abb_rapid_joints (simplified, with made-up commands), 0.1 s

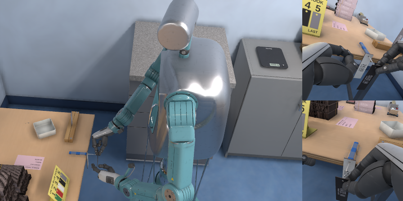R joints 19 22 -68 88 -17 -37 104, 379 0 753, 6 54 -84, 99 -10 0, 0, tips 15 39 124, 17 50 125, 7 45 63. L joints -5 28 -42 80 6 13 82, 327 81 753, 14 -87 -47, -99 -16 0, 0, tips 33 -78 95, 29 -110 121, 5 -40 64. Torso joints 389. Base. Camera 173 1179 2210, -2 -74 -68, -100 -5 7
T_ROB_R: MoveAbsJ [18.7,22.3,-68.2,87.7,-17.4,-37.1,103.6], v10, fine, tool0;
T_ROB_R: g_MoveTo 0.0;
T_ROB_R: Set_thumb [15.1,39.3,124.1];
T_ROB_R: Set_index [17.0,49.8,125.1];
T_ROB_R: Set_middle [6.5,45.0,62.6];
T_ROB_L: MoveAbsJ [-5.1,27.8,-42.1,79.8,6.1,13.3,81.5], v10, fine, tool0;
T_ROB_L: g_MoveTo 0.0;
T_ROB_L: Set_thumb [32.8,-77.6,94.8];
T_ROB_L: Set_index [28.8,-110.3,120.9];
T_ROB_L: Set_middle [5.4,-40.0,64.1];
Set_torso [389.1];
Set_base [0.0,0.0,0.0];

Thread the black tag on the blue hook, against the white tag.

T_ROB_R: MoveAbsJ [18.9,22.2,-68.2,87.4,-17.3,-37.1,103.5], v20, fine, tool0;
T_ROB_R: Set_thumb [16.5,50.0,120.3];
T_ROB_R: Set_index [18.6,39.8,121.7];
T_ROB_R: Set_middle [6.5,45.0,62.5];
T_ROB_L: Set_thumb [32.8,-77.6,94.7];
T_ROB_L: Set_index [28.9,-109.4,121.6];
T_ROB_L: Set_middle [5.4,-39.2,64.6];
